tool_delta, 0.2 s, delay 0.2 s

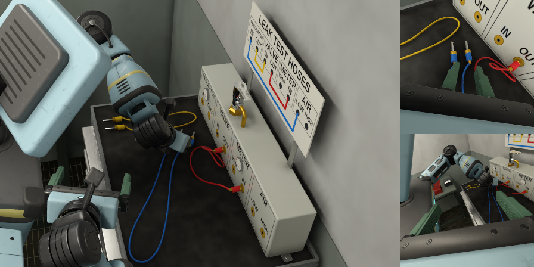R -131 729 663, 1 29 96, 100 5 -2, 110. L 38 1019 1089, 38 69 61, 86 -1 -52, 31. Camera 1072, 6 67 74, 100 -9 0

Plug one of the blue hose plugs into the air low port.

R500500500 L502501507504499496500
